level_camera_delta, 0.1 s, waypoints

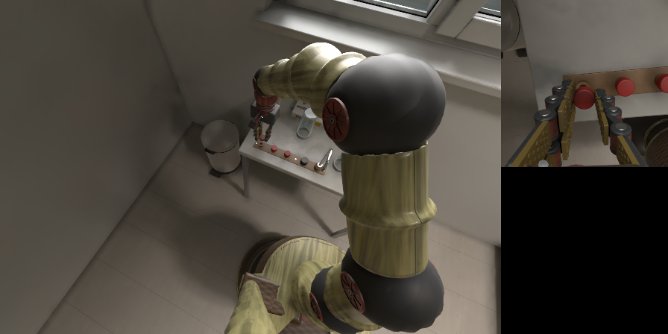R 51 706 474, 0 100 1, 88 0 -47, 24. Base. Camera 1500, 0 90 43, 100 0 0

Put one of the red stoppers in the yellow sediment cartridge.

R527449518499502500494 B500500500
